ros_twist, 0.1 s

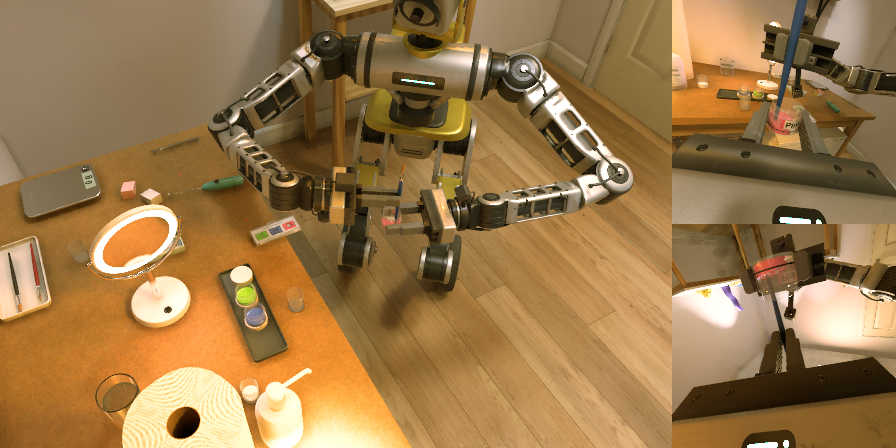R 455 0 939, -17 98 -3, -98 -17 0, 7. L 447 -4 866, 34 -94 0, -94 -34 0, 40. Base. Camera 1212 57 1706, -65 -15 -75, -22 98 0

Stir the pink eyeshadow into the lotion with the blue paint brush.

right_twist: {linear: {x: -0.055, y: -0.031, z: 0.001}, angular: {x: 0.00, y: 0.00, z: 0.00}}
right_gripper: {position: 0.000}
left_twist: {linear: {x: 0.000, y: 0.000, z: 0.000}, angular: {x: 0.00, y: 0.00, z: 0.00}}
left_gripper: {position: 0.030}
cmd_vel: {linear: {x: 0.000, y: 0.000}, angular: {z: 0.00}}
